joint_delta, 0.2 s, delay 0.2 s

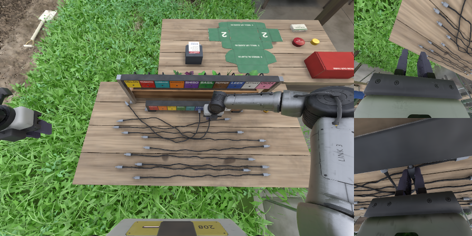R joints 84 34 -123 96 79 -55 68, 492 -188 58, 0 0 -100, -1 -100 0, 12. L joints 106 94 -99 128 93 -96 55, 330 450 333, 0 0 -100, 34 -94 0, 25. Torso joints 417. Base. Head 0 69. Camera 216 0 740, 36 0 -93, 0 -100 0

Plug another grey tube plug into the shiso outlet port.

R496485517443535493447488 L500498500498500501500500 E500500
